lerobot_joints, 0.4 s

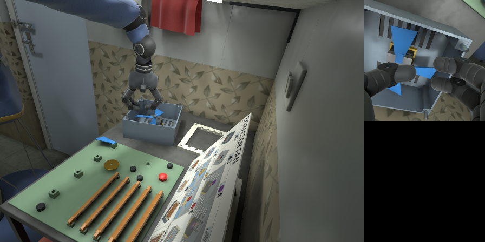R joints 4 121 -9 115 -63 32 -25, 541 -623 125, 7 15 -99, -82 57 3, 22, tips 0 -23 159, 15 21 160, -15 21 160. Torso joints 532. Base. Camera 142 -1279 521, 60 62 -50, 75 -65 11
{"j1.pos": 4.2, "j2.pos": 121.4, "j3.pos": -9.4, "j4.pos": 115.3, "j5.pos": -62.9, "j6.pos": 31.7, "j7.pos": -24.8, "grip.pos": 14, "thumb_x.pos": 0.0, "thumb_y.pos": -23.0, "thumb_z.pos": 158.5, "index_x.pos": 15.2, "index_y.pos": 21.2, "index_z.pos": 160.0, "middle_x.pos": -15.2, "middle_y.pos": 20.9, "middle_z.pos": 159.6, "t1.pos": 532.4, "forward.pos": 0.0, "left.pos": 0.0, "turn_left.pos": 0.0}

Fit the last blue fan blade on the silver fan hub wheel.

{"j1.pos": 12.7, "j2.pos": 126.6, "j3.pos": -22.6, "j4.pos": 120.4, "j5.pos": -62.3, "j6.pos": 35.0, "j7.pos": -58.1, "grip.pos": 15, "thumb_x.pos": 0.0, "thumb_y.pos": -23.6, "thumb_z.pos": 158.5, "index_x.pos": 15.2, "index_y.pos": 21.4, "index_z.pos": 159.9, "middle_x.pos": -15.2, "middle_y.pos": 21.1, "middle_z.pos": 159.4, "t1.pos": 533.2, "forward.pos": 0.0, "left.pos": 0.0, "turn_left.pos": 0.0}
